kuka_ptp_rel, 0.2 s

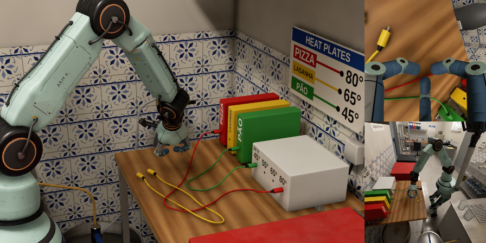R joints -18 30 111 68 30 -70, 455 286 75, 13 56 -82, 86 36 37, 18, tips 0 -17 133, 15 9 133, -15 9 133. Torso joints 285. Base. Camera -13 -1258 817, 29 88 -37, 95 -31 0

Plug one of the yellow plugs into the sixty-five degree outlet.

PTP_REL {A1 2.57, A2 1.51, A3 -0.67, A4 -3.72, A5 6.15, A6 -4.64}
GRIP(18.9)
